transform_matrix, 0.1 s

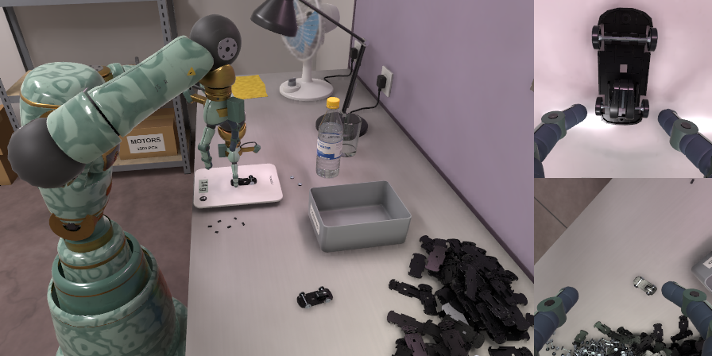R 373 -305 296, -3 4 -100, 64 76 1, 48, tips 0 -31 97, 0 27 97. L 397 10 35, 0 0 -100, -1 -100 0, 40, tips 0 26 96, 0 -26 97. Camera 381 -849 619, 9 82 -56, 99 -12 -2
right matrix: -0.764 0.645 -0.031 0.373 0.644 0.764 0.037 -0.305 0.047 0.009 -0.999 0.296; gripper: 0.048; thumb: 0.000 -0.031 0.097; index: 0.000 0.027 0.097
left matrix: 1.000 -0.005 -0.004 0.397 -0.005 -1.000 -0.003 0.010 -0.004 0.003 -1.000 0.035; gripper: 0.040; thumb: 0.000 0.026 0.096; index: 0.000 -0.026 0.097

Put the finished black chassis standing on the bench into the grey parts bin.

right matrix: -0.549 0.835 -0.028 0.394 0.834 0.550 0.047 -0.312 0.055 0.002 -0.998 0.298; gripper: 0.042; thumb: 0.000 -0.032 0.097; index: 0.000 0.020 0.096
left matrix: 1.000 -0.006 -0.002 0.396 -0.006 -1.000 -0.003 0.012 -0.002 0.003 -1.000 0.066; gripper: 0.041; thumb: 0.000 0.025 0.096; index: 0.000 -0.027 0.097
